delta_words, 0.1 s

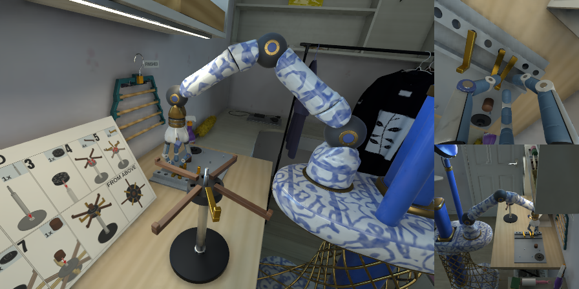R -121 394 681, 0 100 1, -96 0 29, 24, tips 0 -20 146, 17 10 146, -18 10 146. Base. Camera 1316, 4 41 91, 100 -9 0

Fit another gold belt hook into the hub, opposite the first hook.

R down 3 near 1 tipaway 0 open 1t500500500i500500500m500500500 B500500500
